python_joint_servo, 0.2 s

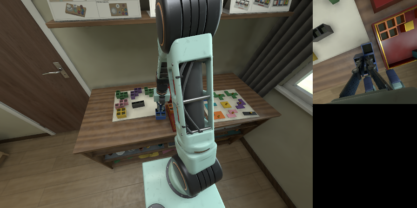R joints -12 26 -13 122 12 32 -2, 436 11 128, 1 1 -100, -12 -99 -1, 6. Torso joints 380. Base. Camera -4 121 732, 63 -12 -77, -18 -98 0
arm.servo_j([-0.210, 0.456, -0.219, 2.129, 0.201, 0.563, -0.039])
arm.gripper.move(0.006)
torso.move(0.380)
base.move(0.000, 0.000, 0.000)

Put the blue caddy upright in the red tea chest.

arm.servo_j([-0.221, 0.438, -0.312, 2.179, 0.252, 0.554, 0.163])
arm.gripper.move(0.000)
